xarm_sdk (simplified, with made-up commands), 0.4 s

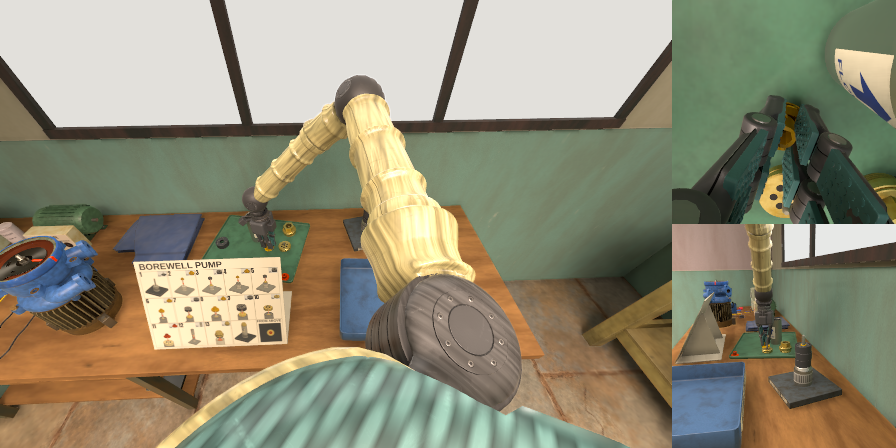R 719 -479 36, 0 0 -100, 31 -95 0, 11. Base. Head -55 45. Camera 97 -68 849, 40 -58 -71, -82 -57 0
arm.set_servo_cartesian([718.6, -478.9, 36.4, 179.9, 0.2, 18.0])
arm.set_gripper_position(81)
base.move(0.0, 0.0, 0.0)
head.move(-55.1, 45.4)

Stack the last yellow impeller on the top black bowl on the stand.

arm.set_servo_cartesian([709.9, -488.2, 102.8, 179.9, 0.2, 18.0])
arm.set_gripper_position(63)
base.move(0.0, -0.1, 0.0)
